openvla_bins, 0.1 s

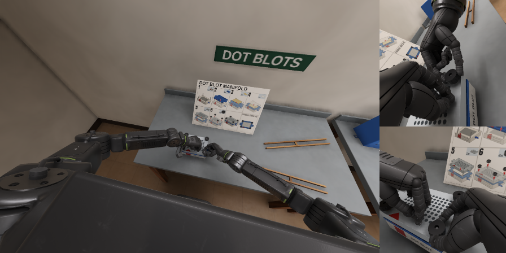R 88 142 715, -70 38 60, 3 -83 56, 9, tips 12 23 104, 14 53 105, 5 37 61, -8 34 54, -18 33 49. L 43 131 725, 16 57 81, -95 30 -2, 0, tips 14 -40 100, 21 -41 105, 4 -33 100, -8 -35 49, -18 -34 45. Base. Camera 748, 0 -55 -83

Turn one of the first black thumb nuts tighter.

128 128 128 124 135 138 0 128 128 128 128 128 128 128 128 127 128 128 127 129 128 127 128 128 128 128 128 128 0 128 128 128 128 128 128 128 128 128 128 128 128 128 128 128 128 128 128
